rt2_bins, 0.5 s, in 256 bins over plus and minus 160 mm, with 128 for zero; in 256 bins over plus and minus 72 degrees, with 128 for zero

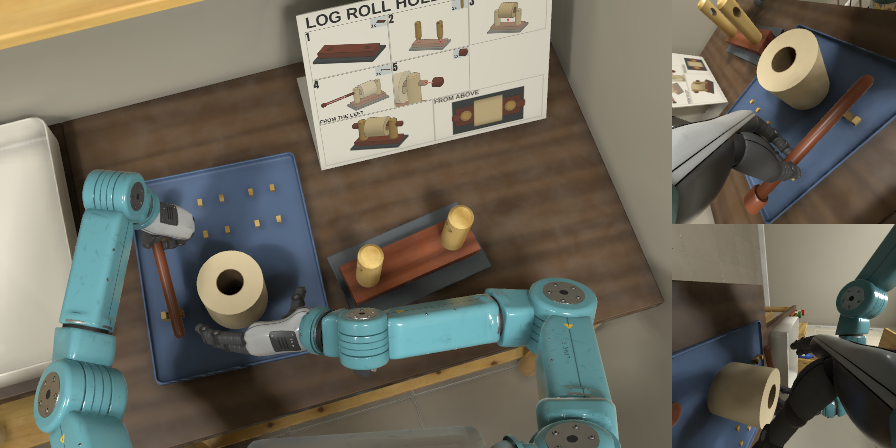R 404 51 133, 70 14 -70, -13 99 7, 96, tips 10 -26 117, 24 128 112, 4 133 118. L 578 177 72, 11 39 -91, 6 91 40, 10, tips 15 -32 127, 20 -58 126, 0 -56 123. Base. Camera 78 26 1370, 33 -10 -94, -28 -96 0

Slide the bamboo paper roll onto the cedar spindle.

0 129 139 125 123 117 133 0 128 128 128 128 128 128 128 128 128 128 128 128 128 128 128 255 128 128 128 128 128 128 128 128 128 128 128 128
